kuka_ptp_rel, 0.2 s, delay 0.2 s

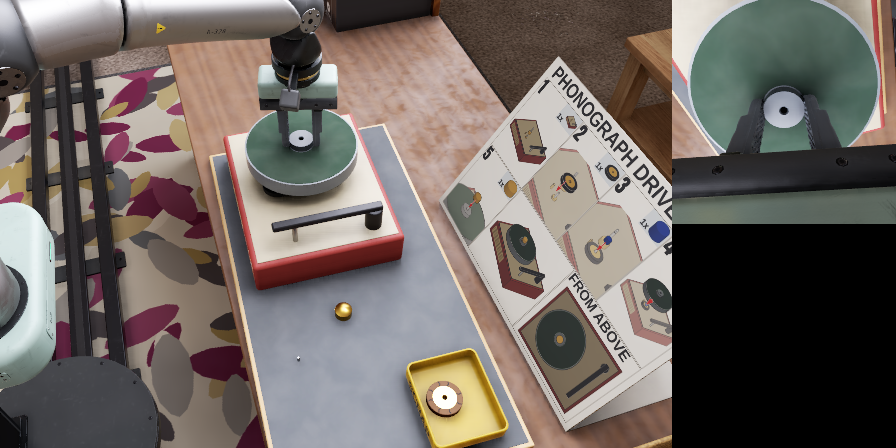R joints 21 31 39 86 -20 71 -54, 584 58 939, 0 0 -100, -97 26 0, 36. Torso joints 386. Base. Camera 433 -662 1628, 17 61 -78, 96 -28 0

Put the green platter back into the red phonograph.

PTP_REL {A1 -0.08, A2 0.30, A3 -0.19, A4 0.49, A5 -0.20, A6 -0.74, A7 0.15}
GRIP(0.0)
